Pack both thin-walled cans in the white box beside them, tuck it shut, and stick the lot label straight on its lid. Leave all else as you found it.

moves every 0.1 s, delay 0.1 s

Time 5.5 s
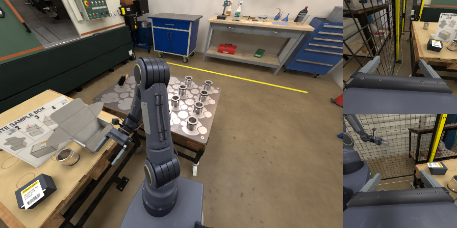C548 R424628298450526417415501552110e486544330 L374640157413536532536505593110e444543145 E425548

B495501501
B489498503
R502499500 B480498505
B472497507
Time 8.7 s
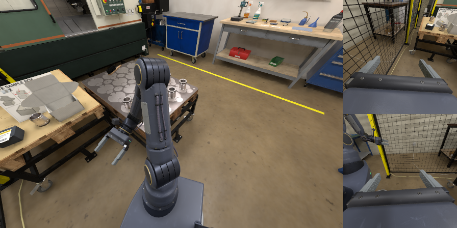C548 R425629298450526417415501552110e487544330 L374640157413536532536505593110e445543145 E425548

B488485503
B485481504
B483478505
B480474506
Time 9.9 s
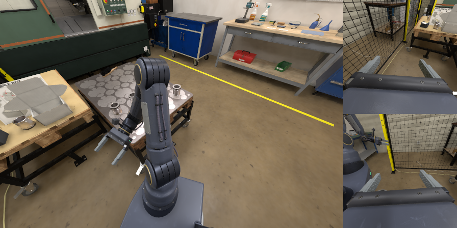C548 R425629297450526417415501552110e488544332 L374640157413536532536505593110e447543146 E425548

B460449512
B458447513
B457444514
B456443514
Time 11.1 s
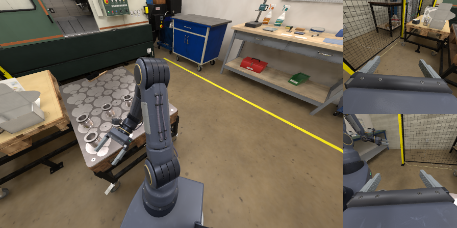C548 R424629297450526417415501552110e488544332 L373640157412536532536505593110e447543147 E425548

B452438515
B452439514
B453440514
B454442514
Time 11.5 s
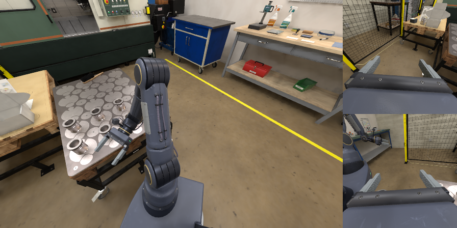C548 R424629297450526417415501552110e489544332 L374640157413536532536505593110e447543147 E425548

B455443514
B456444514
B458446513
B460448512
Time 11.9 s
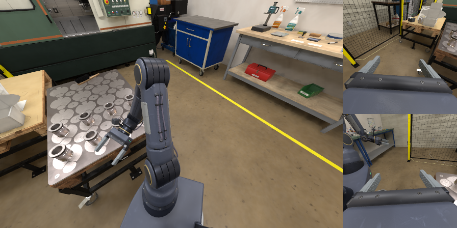C548 R424629297450526417415501552110e488544332 L374640157412536532536505593110e447543146 E425548

B461450512
B464454511
B465456510
B467458510
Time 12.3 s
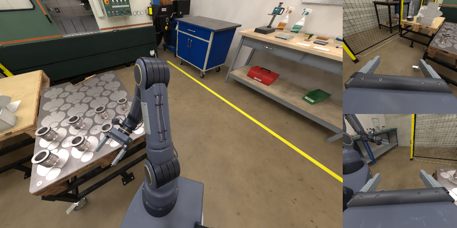C548 R424629297450526417415501552110e488544331 L374640157412536532536505593110e446543146 E425548

B470461510
B472465509
B474467507
B476470507
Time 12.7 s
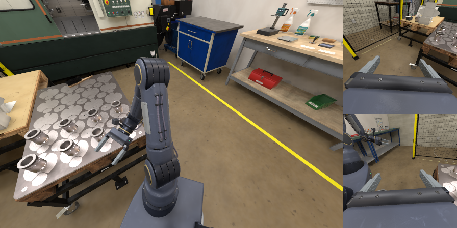C548 R425629297450526417415501552110e488544331 L374640157413536532536505593110e446543146 E425548

B480474506
B483478505
B486482504
B488485504
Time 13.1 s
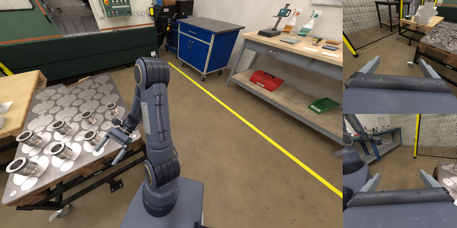C548 R424629297450526417415501552110e487544330 L373640157412536532536505593110e444543145 E425548

B491488503
B494492502
hold
B498497501
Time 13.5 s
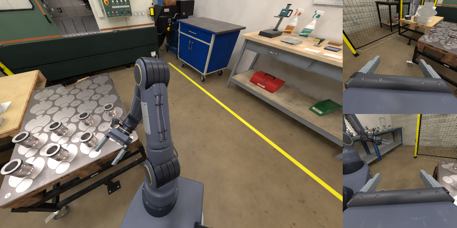C548 R424629297450526417415501552110e486544329 L373640157412536532536505593110e444543144 E425548

B495491503
B491481507
B488472510
B484463512
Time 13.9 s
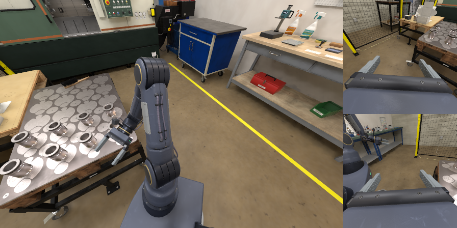C548 R425629298450526417415501552110e487544332 L374640157413536532536505593110e445543146 E425548

B481455515
B478450517
B476444519
B474440520
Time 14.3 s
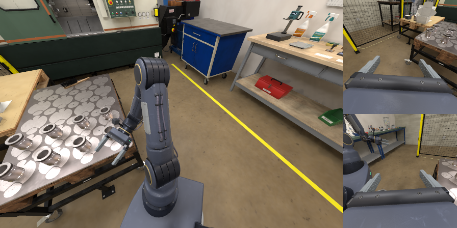C548 R425629297450526417415501552110e488544332 L374640157413536532536505593110e447543147 E425548

B473436522
B472435522
B472433523
B473436522
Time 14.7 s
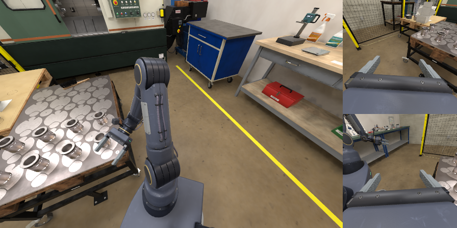C548 R424629297450526417415501552110e487544332 L373640157413536532536505593110e446543147 E425548

B473437521
B474440520
B476445519
B480452516
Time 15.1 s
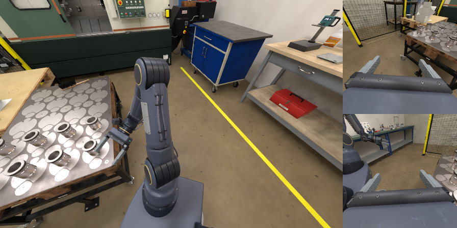C548 R424629297450526417415501552110e487544332 L373640157412536532536505593110e446543146 E425548

B483460514
B486469511
B489477508
B494486504
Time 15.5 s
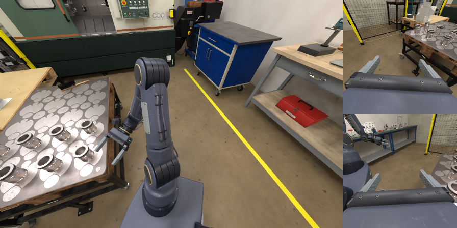C548 R424629297450526417415501552110e486544330 L373640157412536532536505593110e444543145 E425548

hold
hold
hold
hold
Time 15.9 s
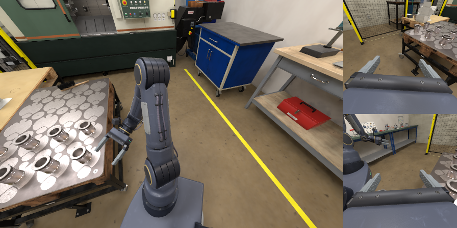C548 R425629297450526417415501552110e486544330 L374640157412536532536505593110e444543145 E425548

hold
B500499500
B500495502
B499488505
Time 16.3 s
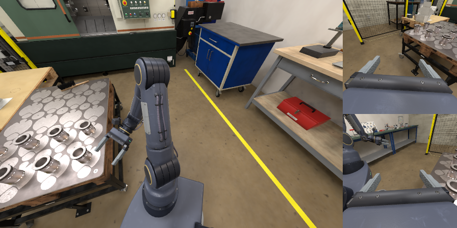C548 R425629298450526417415501552110e486544330 L374640157413536532536505593110e444543145 E425548

B499479508
B499471511
B499463515
B498456517
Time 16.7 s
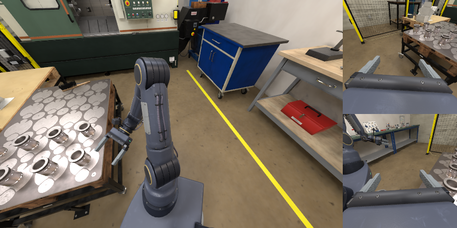C548 R425629298450526417415501552110e486544330 L374640157413536532536505593110e444543145 E425548

B498450519
B498443522
B498439524
B497433526
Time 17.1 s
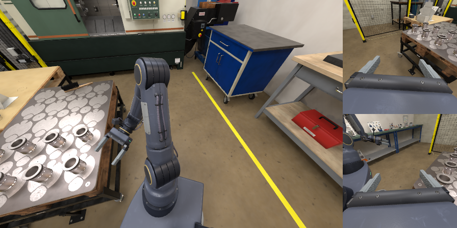C548 R425629298450526417415501552110e486544330 L374640157413536532536505593110e444543145 E425548

B497432527
B498429528
B498427528
B498426529
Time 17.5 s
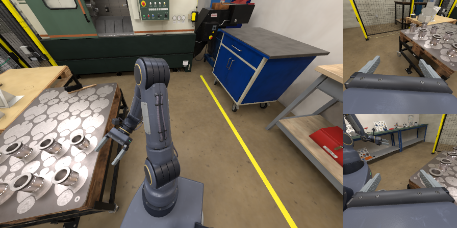C548 R424629297450526417415501552110e486544330 L374640157412536532536505593110e444543145 E425548

B497425530
B498428528
B498430527
B498431527
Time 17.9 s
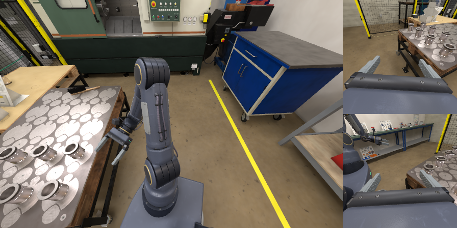C548 R424629297450526417415501552110e486544330 L374640157413536532536505593110e444543145 E425548

B497436525
B498441523
B498446521
B498452519
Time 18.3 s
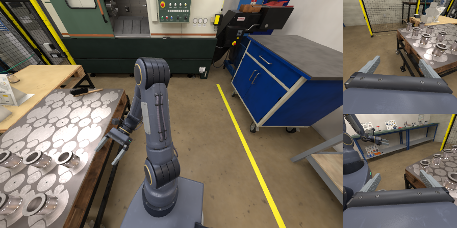C548 R424629297450526417415501552110e486544329 L374640157412536532536505593110e444543144 E425548

B498458516
B498466513
B499474510
B499482507
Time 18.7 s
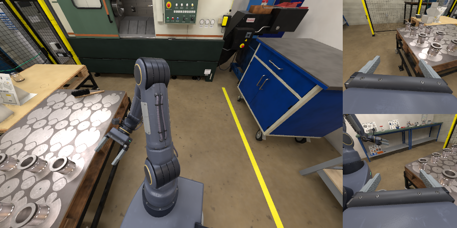C548 R424629297450526417415501552110e486544329 L373640157412536532536505593110e444543144 E425548

B500490504
hold
B500497501
B499494501
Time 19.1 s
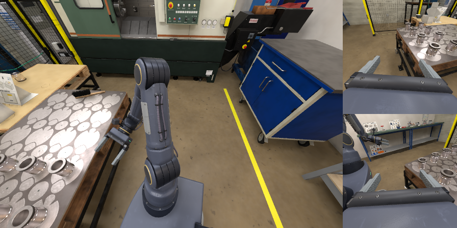C548 R425629298450526417415501552110e486544330 L374640157413536532536505593110e444543145 E425548

B499489502
B500485503
B500482505
B500478506
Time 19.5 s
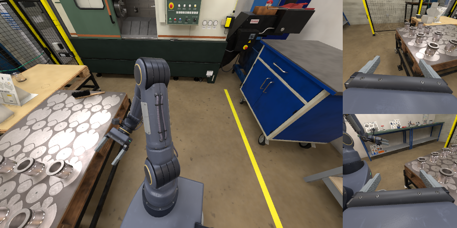C548 R425629297450526417415501552110e486544330 L374640157413536532536505593110e444543145 E425548

B499475506
B499471507
B499467508
B499464509
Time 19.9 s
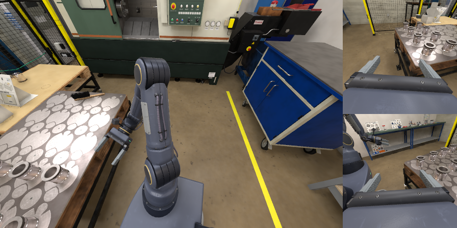C548 R424629297450526417415501552110e486544330 L374640157413536532536505593110e444543145 E425548

B499461509
B499457510
B499453511
B499451512
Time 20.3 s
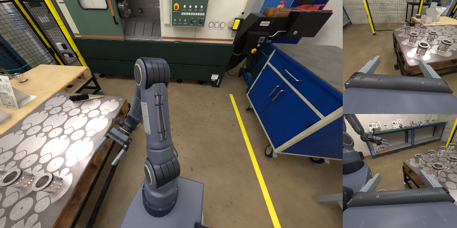C548 R424629297450526417415501552110e486544330 L374640157413536532536505593110e444543145 E425548

B499448513
B499445513
B499443514
B499440515
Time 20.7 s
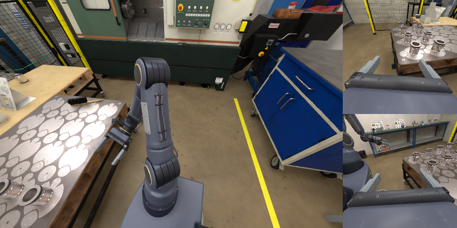C548 R424629297450526417415501552110e486544330 L374640157413536532536505593110e444543145 E425548

B499437515
B499435515
B499433516
B499430517
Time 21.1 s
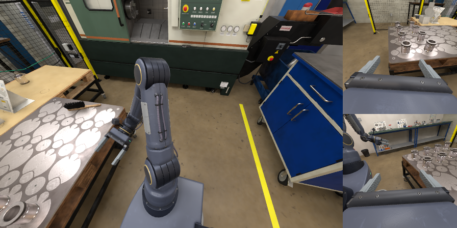C548 R424629298450526417415501552110e486544330 L374640157413536532536505593110e444543145 E425548

B499430517
B499427518
B499426518
B499423518
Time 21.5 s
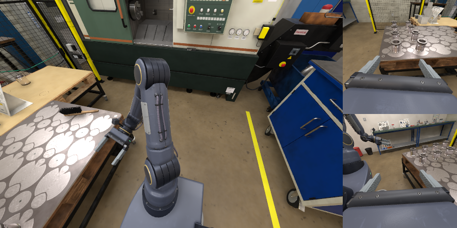C548 R424629298450526417415501552110e486544330 L374640157413536532536505593110e444543145 E425548

B499424518
B499424519
B499421520
B499422519
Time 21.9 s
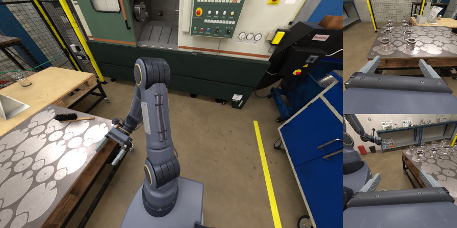C548 R424629297450526417415501552110e486544330 L374640157412536532536505593110e444543144 E425548

B499420519
B499419519
B499421519
B499421519
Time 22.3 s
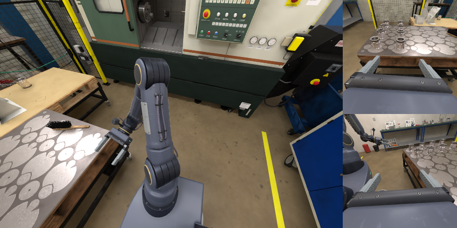C548 R424629297450526417415501552110e486544330 L374640157412536532536505593110e444543145 E425548

B499421519
B498422519
B498421519
B499423518
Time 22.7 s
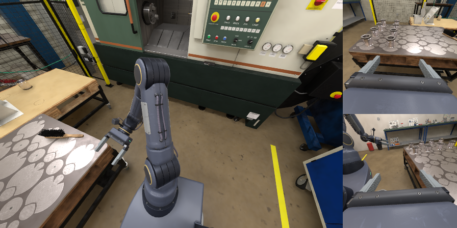C548 R424629297450526417415501552110e486544330 L373640157412536532536505593110e444543144 E425548

B499424519
B499424519
B499425518
B499428517
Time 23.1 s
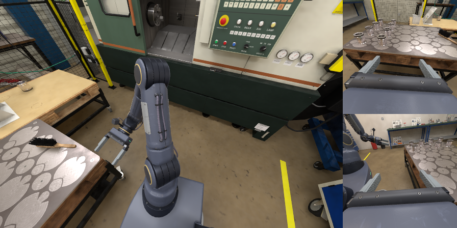C548 R424629297450526417415501552110e486544329 L373640157412536532536505593110e443543144 E425548

B499429517
B499429517
B499431517
B499434516
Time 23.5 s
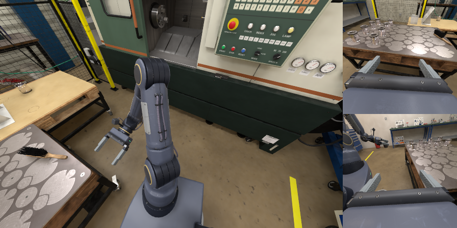C548 R424629297450526417415501552110e486544330 L374640157412536532536505593110e444543144 E425548

B499438515
B499440514
B499442514
B499444514
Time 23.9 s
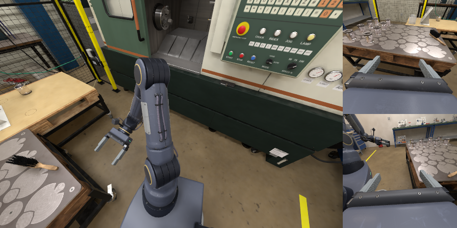C548 R424629297450526417415501552110e486544330 L374640157412536532536505593110e444543145 E425548

B499447513
B499451512
B499455511
B499458510
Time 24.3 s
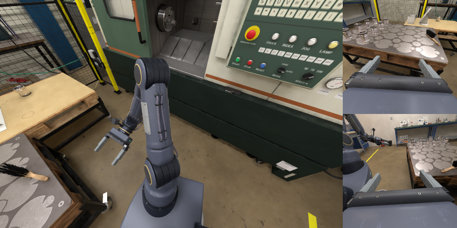C548 R424629297450526417415501552110e486544330 L374640157412536532536505593110e444543144 E425548

B499459510
B499463509
B499466508
B499470507
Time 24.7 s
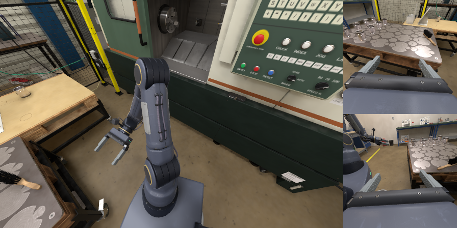C548 R424629297450526417415501552110e486544330 L374640157412536532536505593110e444543144 E425548

B500474506
B500478506
B500481505
B499485503
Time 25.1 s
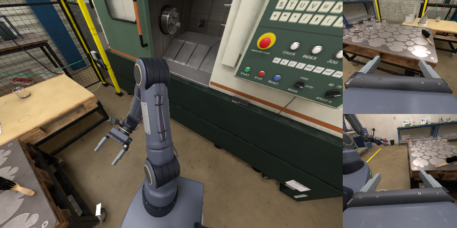C548 R424629297450526417415501552110e486544330 L374640157412536532536505593110e444543144 E425548

B499489502
B500493502
B500496501
B501497502
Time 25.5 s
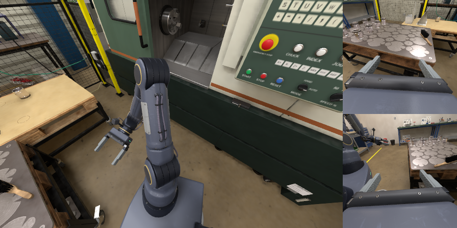C548 R424629297450526417415501552110e486544330 L374640157413536532536505593110e444543144 E425548

B503493507
B507487514
B511480520
B514474526
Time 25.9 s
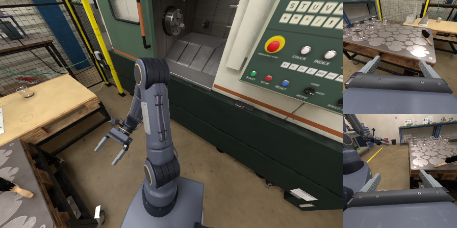C548 R424629298450526417415501552110e486544330 L374640157412536532536505593110e444543145 E425548

B518468533
B521463538
B524458543
B527452549
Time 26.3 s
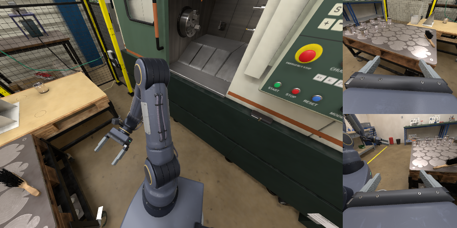C548 R424629298450526417415501552110e486544330 L374640157413536532536505593110e444543145 E425548

B529448553
B531445556
B534442560
B536440563
